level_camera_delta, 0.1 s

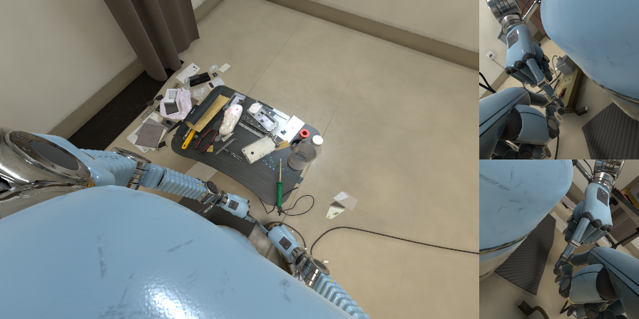R 149 821 -50, 13 99 2, -69 8 72, 0, tips 34 119 86, 32 166 128, 6 63 69, -9 58 62, -21 58 56. L 12 823 51, 1 99 15, -90 -6 43, 0, tips 34 -119 86, 32 -167 127, 6 -62 69, -9 -58 63, -21 -58 57. Camera 925, 0 93 36, 100 0 0

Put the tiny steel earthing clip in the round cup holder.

R497487499501502501500t500500501i501506496m500500499r500500501l501500500 L501486497499501499500t500501499i501494496m500500500r500500500l501500500
